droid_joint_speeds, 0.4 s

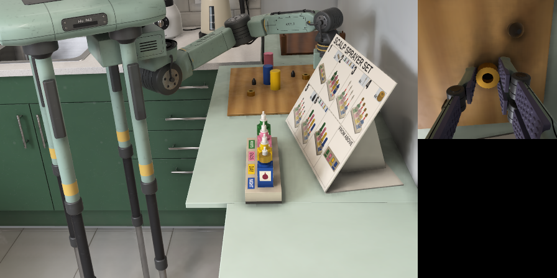R joints -21 101 79 89 -102 -101 53, 714 -230 928, 0 0 -100, 83 -55 -1, 25. Torso joints 604. Base. Camera -245 -1577 1585, 33 83 -44, 91 -40 -7

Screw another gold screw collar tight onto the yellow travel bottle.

[-0.02, 0.20, -0.18, 0.09, -0.23, -0.13, -0.50, 1.00, 0.003, 0.000, 0.000, 0.000]
